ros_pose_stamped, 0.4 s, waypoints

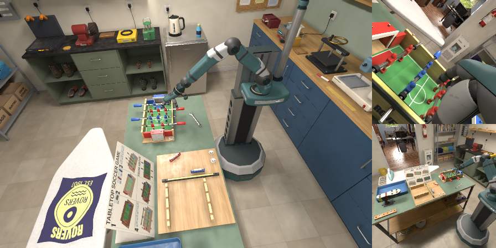R 83 -660 124, -3 -9 -100, 5 -99 9, 71, tips 15 -12 123, 15 105 124, 6 43 77. Base. Camera 1112 -586 1053, -68 3 -74, 9 100 -4
pose: {position: {x: 0.0829, y: -0.6603, z: 0.1241}, orientation: {x: 0.999, y: 0.024, z: -0.014, w: 0.045}}
gripper: {position: 0.0707}
thumb: {thumb_x: 0.0148, thumb_y: -0.0116, thumb_z: 0.1231}
index: {index_x: 0.0154, index_y: 0.1052, index_z: 0.1236}
middle: {middle_x: 0.0062, middle_y: 0.0429, middle_z: 0.0769}
base: {forward: 0.0000, left: 0.0000, turn_left: 0.000}

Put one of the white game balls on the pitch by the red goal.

pose: {position: {x: 0.0928, y: -0.6530, z: 0.1240}, orientation: {x: 0.998, y: 0.033, z: -0.013, w: 0.045}}
gripper: {position: 0.0528}
thumb: {thumb_x: 0.0154, thumb_y: 0.0045, thumb_z: 0.1248}
index: {index_x: 0.0154, index_y: 0.0874, index_z: 0.1255}
middle: {middle_x: 0.0061, middle_y: 0.0432, middle_z: 0.0747}
base: {forward: -0.0001, left: 0.0000, turn_left: 0.001}
